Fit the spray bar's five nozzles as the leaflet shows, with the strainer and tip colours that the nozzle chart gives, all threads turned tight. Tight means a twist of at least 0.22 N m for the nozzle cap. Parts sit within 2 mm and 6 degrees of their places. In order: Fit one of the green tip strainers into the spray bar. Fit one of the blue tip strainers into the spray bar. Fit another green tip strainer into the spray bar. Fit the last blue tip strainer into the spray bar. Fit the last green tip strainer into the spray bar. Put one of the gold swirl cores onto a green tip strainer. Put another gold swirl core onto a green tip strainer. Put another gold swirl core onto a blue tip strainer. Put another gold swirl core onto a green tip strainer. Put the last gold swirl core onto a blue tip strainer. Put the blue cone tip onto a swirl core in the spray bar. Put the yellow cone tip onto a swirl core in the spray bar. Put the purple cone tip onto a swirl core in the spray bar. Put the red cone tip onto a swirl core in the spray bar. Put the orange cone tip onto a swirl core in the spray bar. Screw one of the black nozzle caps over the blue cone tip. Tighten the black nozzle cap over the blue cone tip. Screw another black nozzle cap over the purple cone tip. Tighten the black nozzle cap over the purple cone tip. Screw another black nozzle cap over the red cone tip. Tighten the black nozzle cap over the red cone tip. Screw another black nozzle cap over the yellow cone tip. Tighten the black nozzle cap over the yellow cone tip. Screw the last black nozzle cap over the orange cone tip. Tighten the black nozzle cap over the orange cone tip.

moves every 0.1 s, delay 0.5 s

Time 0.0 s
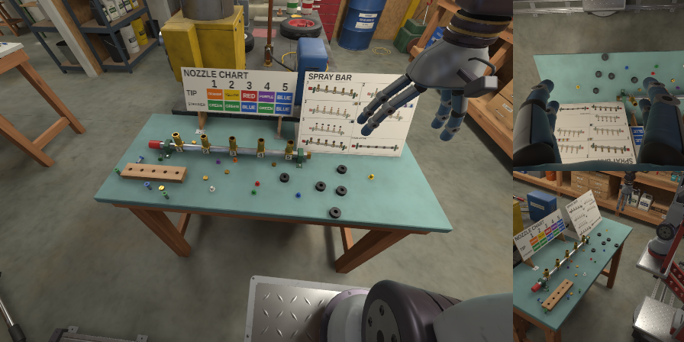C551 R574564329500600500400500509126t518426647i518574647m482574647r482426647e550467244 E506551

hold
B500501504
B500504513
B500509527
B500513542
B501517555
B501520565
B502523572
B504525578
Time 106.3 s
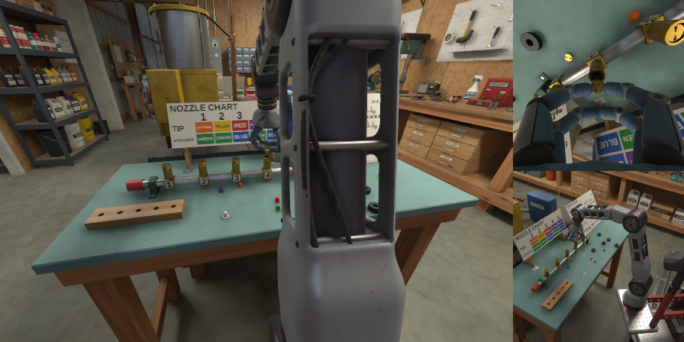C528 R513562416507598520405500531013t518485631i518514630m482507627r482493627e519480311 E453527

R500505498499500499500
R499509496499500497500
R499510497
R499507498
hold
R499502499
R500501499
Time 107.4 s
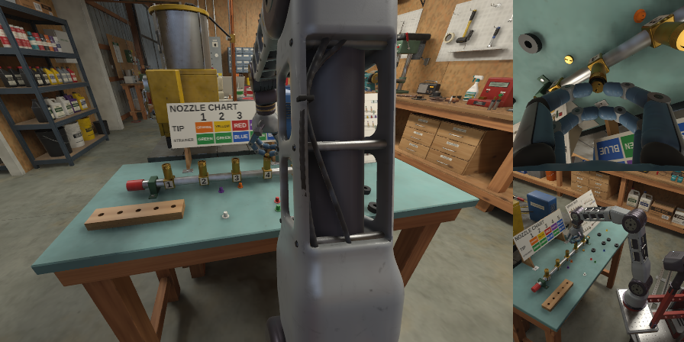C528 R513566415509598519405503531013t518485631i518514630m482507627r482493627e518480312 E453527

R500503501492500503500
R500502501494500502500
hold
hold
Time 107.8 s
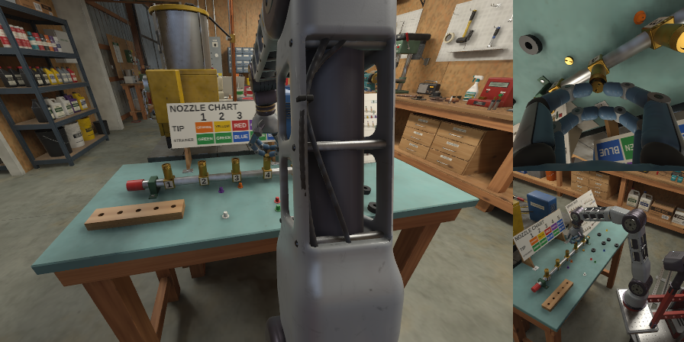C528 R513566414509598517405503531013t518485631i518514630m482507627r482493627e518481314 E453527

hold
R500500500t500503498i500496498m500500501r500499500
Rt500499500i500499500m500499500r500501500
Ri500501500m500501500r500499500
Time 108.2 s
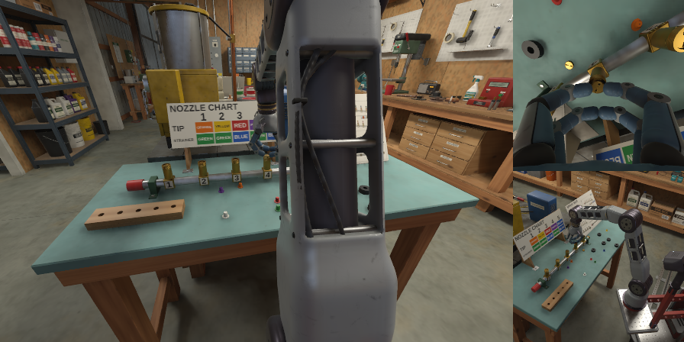C528 R513568415506600507405503531013t518485631i518514630m482507627r482493627e518483318 E453527

Rt500499500
Rt500499500i500502500m500503500r500498500
Rt500496500i500505500m500508502r500492502
Rt500493499i500508500m500512502r500488502
Rt500494500i500508500m500512502r500487502
Rm500509502
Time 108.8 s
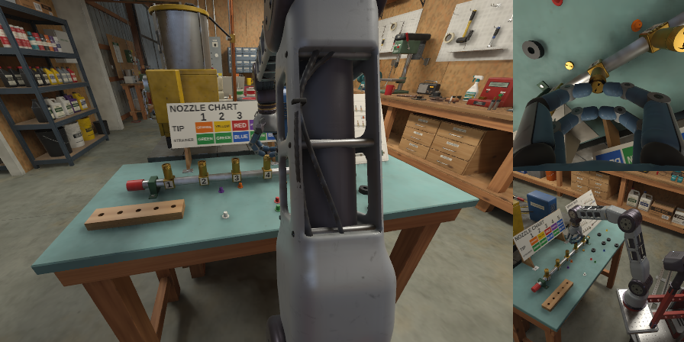C528 R513568414506600507405503531014t518484631i518514630m482507628r482492628e518483318 E453527

Ri500502500m500505501r500495501
hold
hold
hold
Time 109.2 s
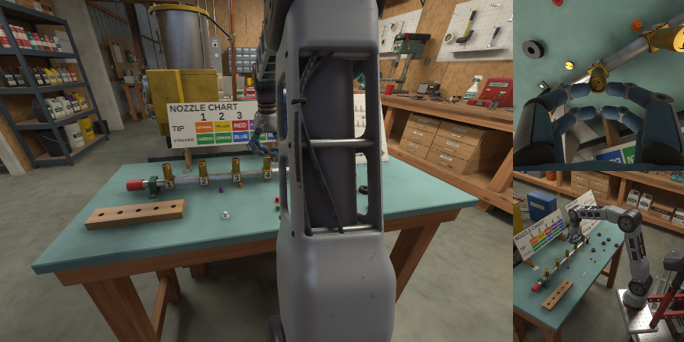C528 R513567414506600507405503531024t518479631i518520630m482516629r482484629e518483318 E453527

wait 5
R501500500
hold
hold
hold
R501492499500498500500
R504485496499495500500
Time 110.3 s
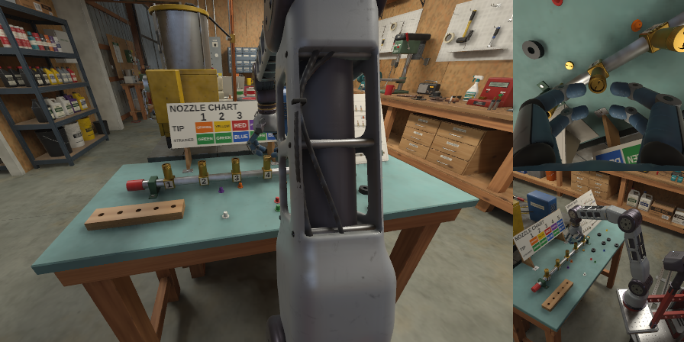C528 R513567414506600507405503531030t518477631i518523630m482523630r482477630e518483318 E453527

R510485488497490501500
R517492481495486502500
R522499475494484502500
R523506474494483502500
R522513475494483501500
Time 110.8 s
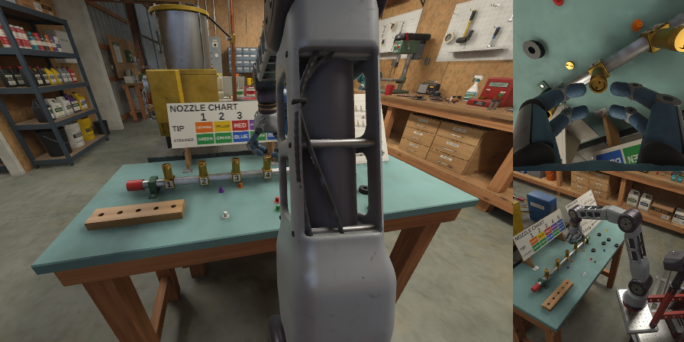C528 R513566414505600507404503529030t518477631i518523630m482523630r482477630e519482317 E453527

R521520478494483501500
R516529485495484501500
R511537492495487501500
R504538499496491500500
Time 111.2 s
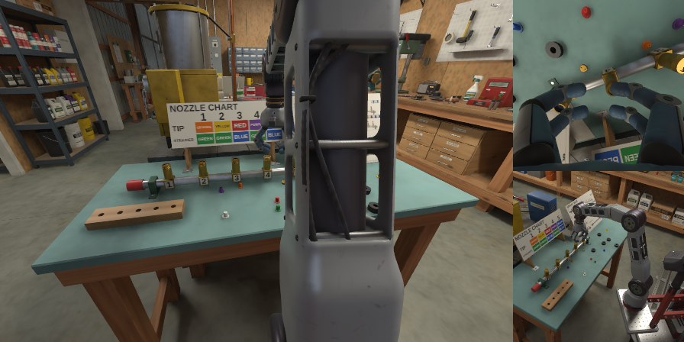C528 R520563406502600501401502510030t518477631i518523630m482523630r482477630e522480312 E453527

R501531503498495500500
R499521504
R500512503500499500500
R500505501500499499500
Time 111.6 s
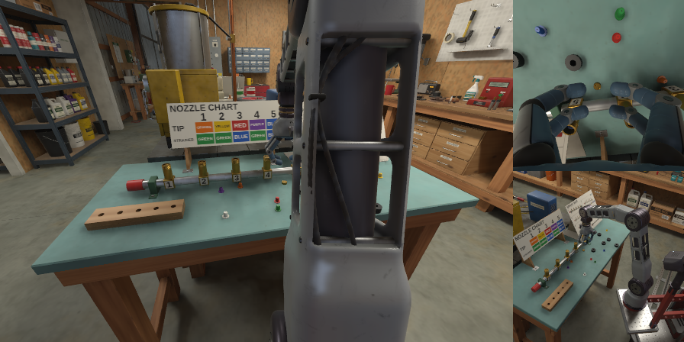C528 R528572398501600494401500487030t518477631i518523630m482523630r482477630e524480313 E453527

R500502500
hold
hold
hold
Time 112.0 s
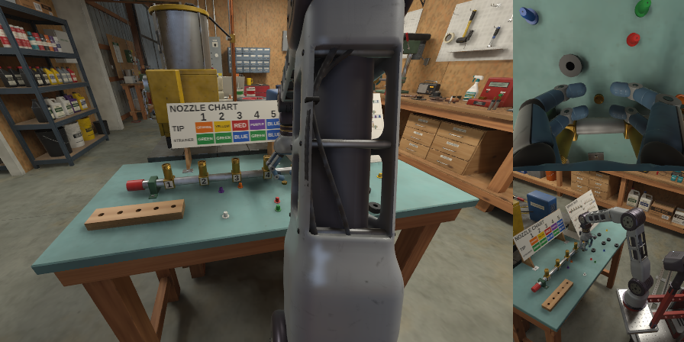C528 R528584399501600491402500480030t518477631i518523630m482523630r482477630e524483318 E453527

R500507500
R500514499
R500515498
R500511498
R500506500
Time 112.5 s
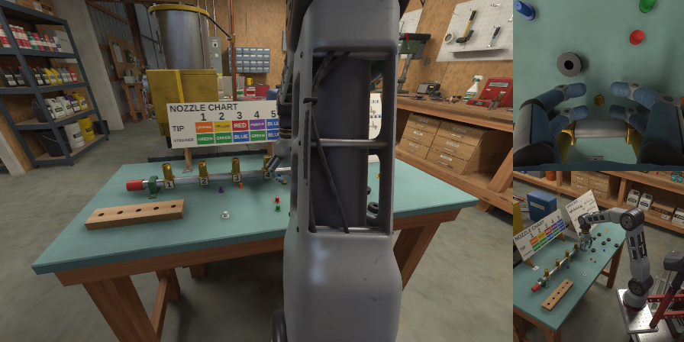C528 R528585399502600491402500480030t518477631i518523630m482523630r482477630e524483318 E453527

R500503500
hold
hold
hold
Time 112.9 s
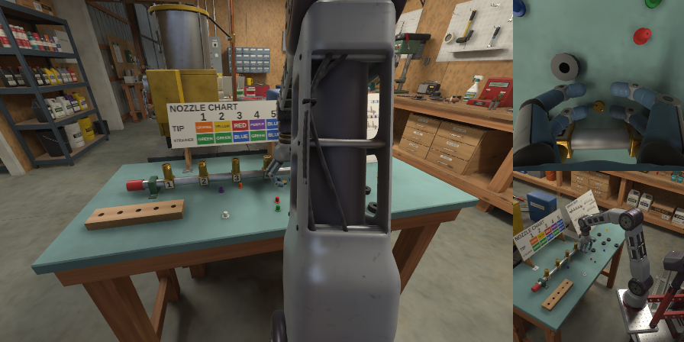C528 R528589399502600491402500480030t518477631i518523630m482523630r482477630e524483320 E453527

Rt500504499i500498500m500498500r500501500
Rt500507499i500495500m500495500r500505500
Ri500492500m500492500r500508500
Ri500490500r500510500
Ri500495500m500495500r500505500
Ri500495500m500495500r500505500
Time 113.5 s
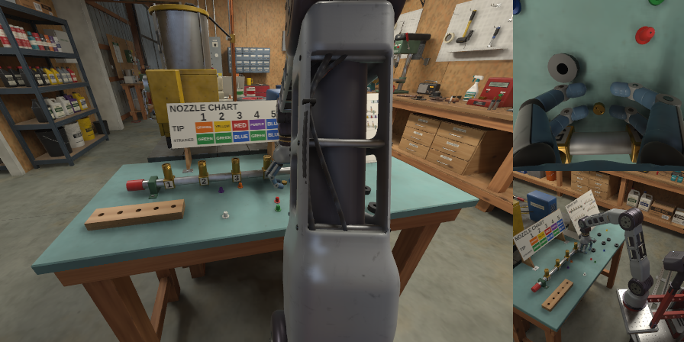C528 R528590399502600491402500480029t518478631i518523630m482523630r482477630e524484320 E453527

Rt500502501m500499500r500499500
Rt500503501m500500499
R500501500t500504500m500500499
Rt500500499i500498499m500496499r500504499
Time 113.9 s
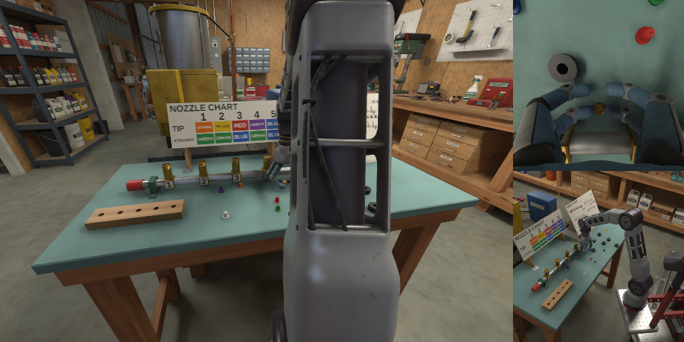C528 R528590399502600491402500480014t518484630i518514631m482516631r482485631e524484320 E453527

Rt500501498i500495497m500493497r500507497
hold
hold
Rr500507497
Ri500498500m500493497r500508497
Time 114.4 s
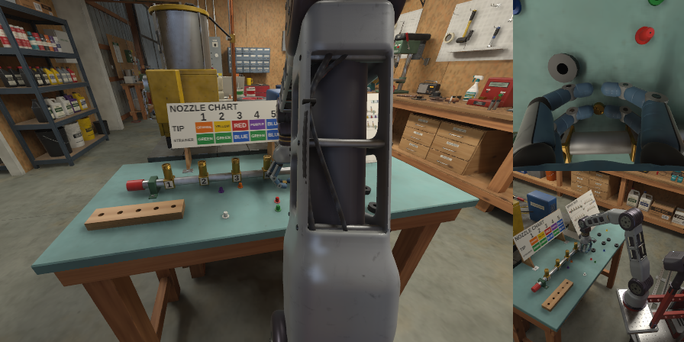C528 R528590399502600491402500480009t518487631i518511631m482515630r482485631e524484320 E453527

Rt500501499i500498499m500492496r500509496
Rt500502499i500497499m500491496
Ri500498499
hold
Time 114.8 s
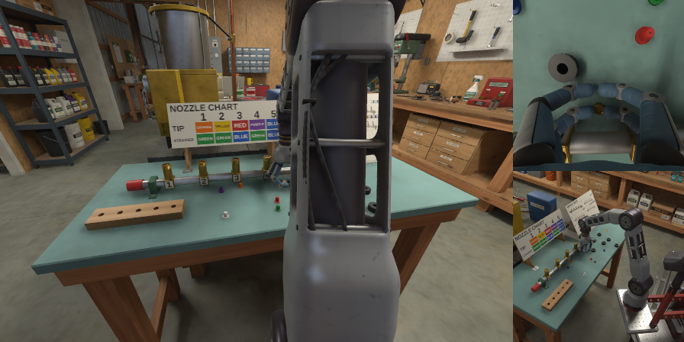C528 R528590399502600492402500480002t518488629i518506628m482515630r482486631e524483320 E453527

hold
R500496500
R500489501
R502477501
R505467502501500501500
R508457502502500501500
R511453504503500501500
R514455511504500501500t500499500i500501500
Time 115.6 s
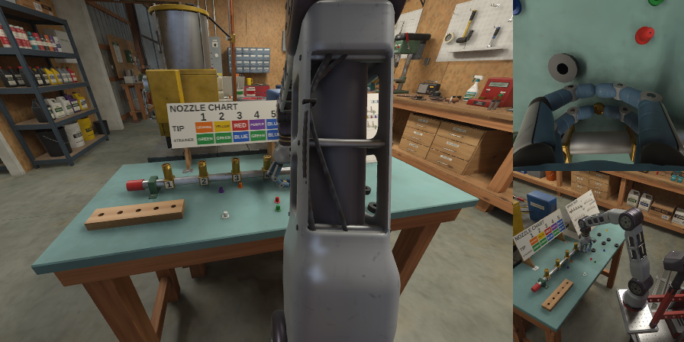C528 R528589399502600491402500480000t518489628i518504627m482515631r482486631e524483319 E453527

R516463519505500501500
R516479523505500501500
R516493522505500501500i500499500
R512502517504500501500t500501500
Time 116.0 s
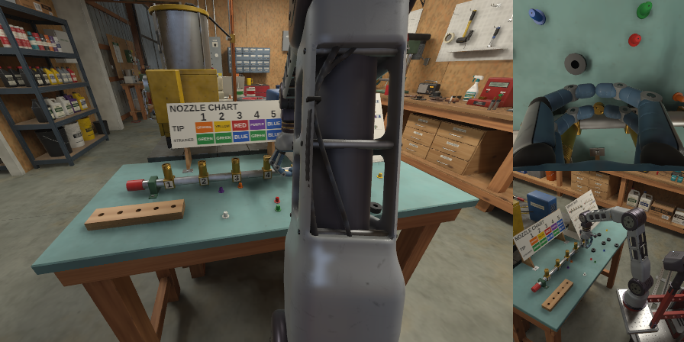C528 R530578399501600493402500480000t518489628i518504627m482515631r482486631e524481315 E453527

R508503510503500500500
R503503504
R502502501
hold
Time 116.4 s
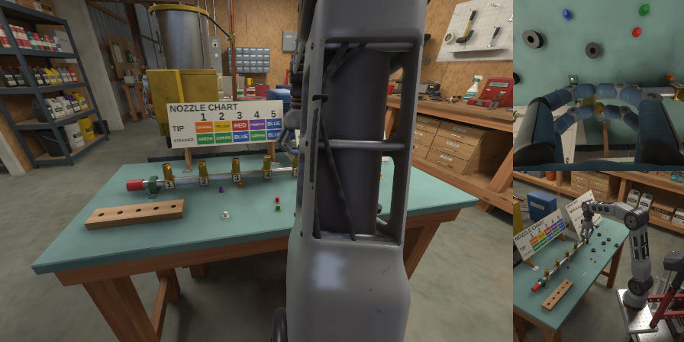C528 R536563407500600500402500480001t518489628i518505627m482515631r482486631e527481315 E453527

hold
hold
R500505501501500499500i500501500
R501510502
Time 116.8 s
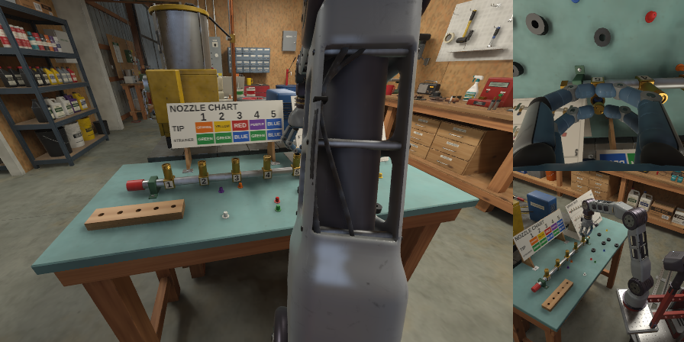C528 R539564411499600503402500479000t518489628i518504627m482515631r482486631e528482316 E453527

R501510502
R500507501
Ri500499500
R500502499
hold
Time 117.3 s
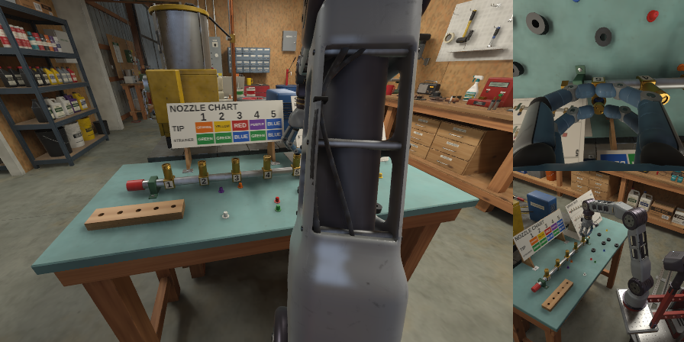C528 R540564411500600504402501479000t518489628i518504627m482515631r482486631e528482316 E453527

R501501498
R500502499497500499500
R500502500493500498500t500499502i500507503m500496499r500503500
R500501502491500498500m500495499
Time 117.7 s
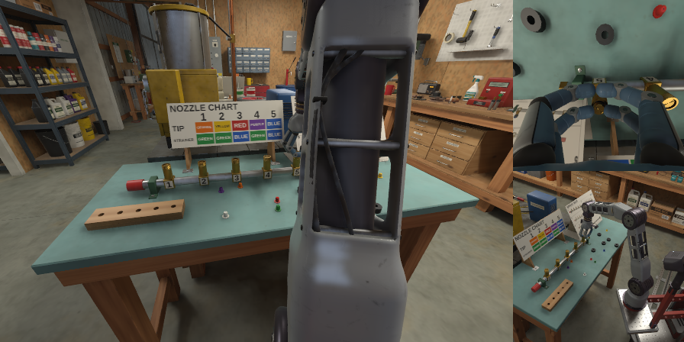C528 R540567411500600504402501479000t518489628i518505627m482515631r482486631e528482317 E453527

R500500502492500498500r500504500
R500500501495500499500m500494499
Ri500501501m500493499r500505499
Rm500493498r500505498
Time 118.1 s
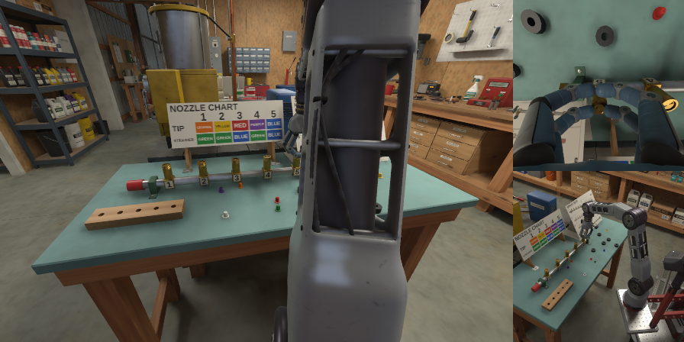C528 R540568411501600502402501479000t518489628i518504627m482515631r482486631e528483319 E453527

Rm500492497r500506497
Rm500492497
Rt500496500i500504500m500496497r500502497
Rt500493500i500508500m500500497r500498497
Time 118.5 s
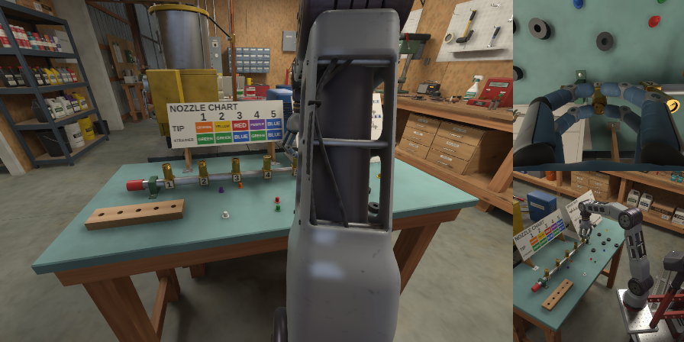C528 R540568411503600493402502479007t518488630i518511630m482515632r482486632e528485323 E453527

Rt500490501i500511500m500505497r500493497
Rm500507498r500492498
Rt500495500m500507499r500493500
Rm500505501r500496501
hold
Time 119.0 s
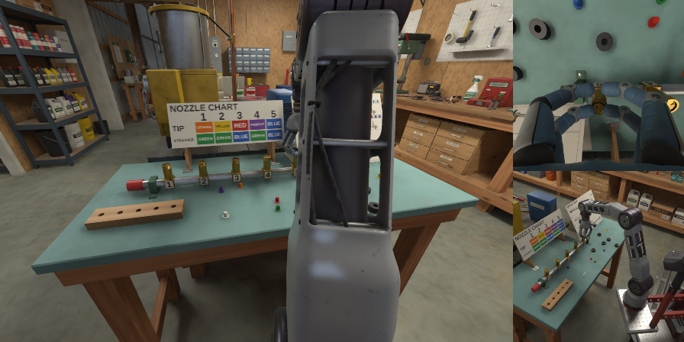C528 R540568411503600493402501479010t518486630i518513631m482514632r482486632e528485323 E453527

Rr500499501
Rm500501501
hold
hold
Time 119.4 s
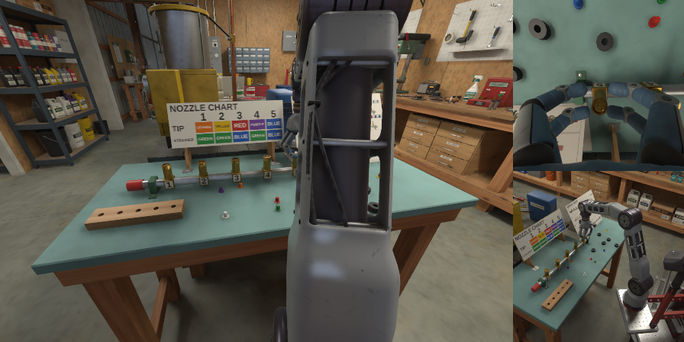C528 R540568411503600493402501479029t518478631i518522631m482521629r482478629e528485323 E453527

R505500490501500500500t500497500i500503500m500503500r500497500
R510500478503500501500
R516504464505500502500
R520513455506500502500
R522522451507500502500
R521528454507500502500
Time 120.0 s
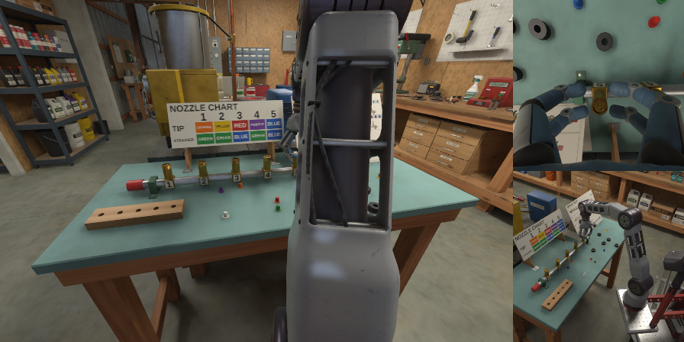C528 R540568410503600493402502479031t518476630i518523631m482523631r482477630e528485322 E453527

R518528461506500501500
R516524468504500501500
R510516478503500501500
R506509487
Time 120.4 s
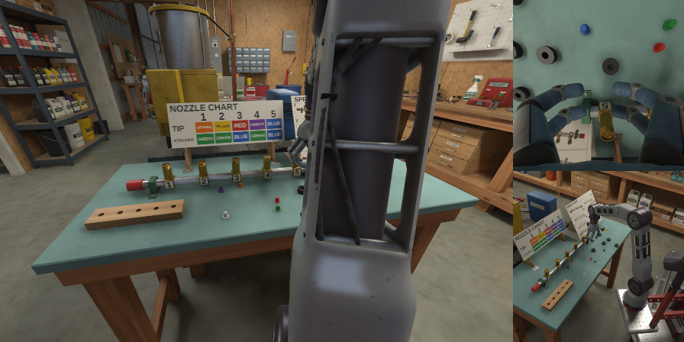C528 R548573394500600501402500479036t518474630i518526631m482526631r482474630e529478306 E453527

R503504494
R502502497
hold
hold
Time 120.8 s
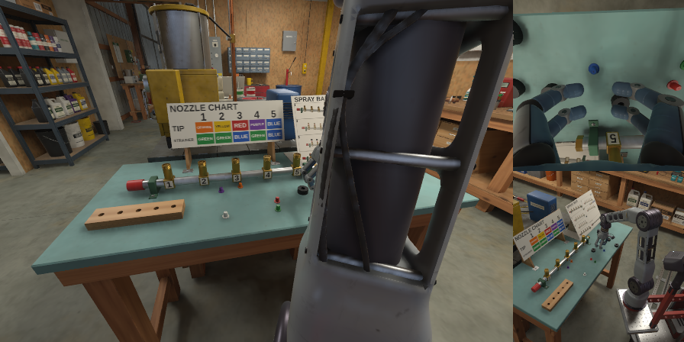C528 R554582381498600508402500479036t518474630i518526631m482526631r482474630e529476296 E453527

hold
R501507501t500506500i500496500m500497500r500503500
R502514501t500507500i500495500m500495500r500505500
R501517501500501500500i500495500
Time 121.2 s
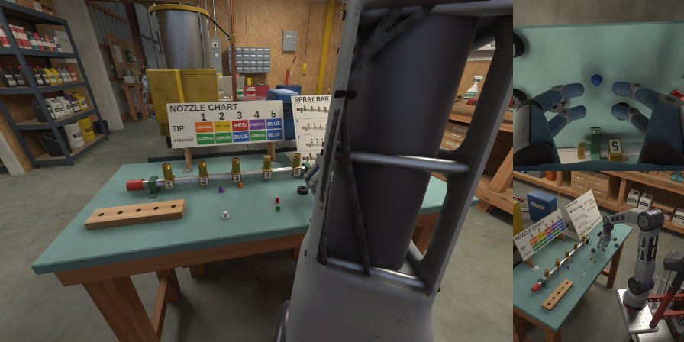C528 R555583379498600508402500479036t518474630i518526631m482526631r482474630e529476295 E453527

R500514501i500495500m500495500r500505500
R500509501i500495500m500495500r500505500
R500505500t500501500i500495500m500495500r500505500
Rt500502500i500495500m500495500r500505500
Rt500503500i500495500m500495500r500505500
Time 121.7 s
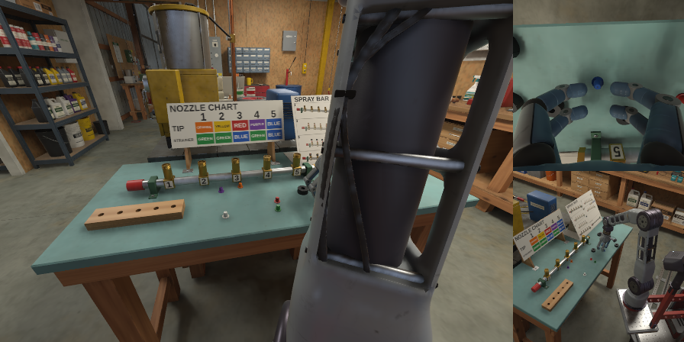C528 R555588379498600508402500480026t518480630i518522631m482522630r482478630e530476297 E453527

Rt500504500i500495500m500495500r500505500
Rt500504500i500495500m500495500r500505500
Rt500504500i500495500m500495500r500505500
Rt500504500i500495500m500495500r500505500
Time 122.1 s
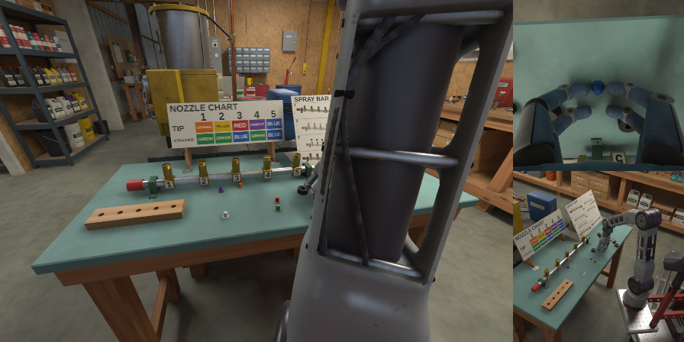C528 R555590379498600508402500480020t518481630i518517631m482517630r482483630e531476299 E453527

Rt500499500i500500499m500495500r500505500
Ri500500499m500495500r500505500
Rt500501499i500497499m500499500r500501500
R500497500t500505498i500494498m500497498r500502498
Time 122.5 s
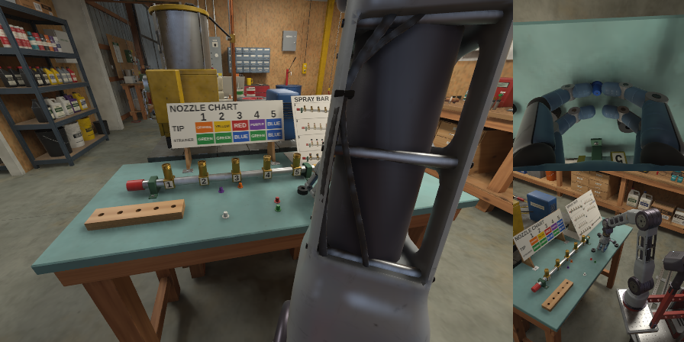C528 R555590379498600508402500480009t518486631i518511631m482511631r482489630e531476299 E453527

R500491500t500507497i500491495m500494495r500505495
R498482506501500500500t500507497i500490494m500493495r500507495
R493473517502500500500
R488467529502500500500i500490495
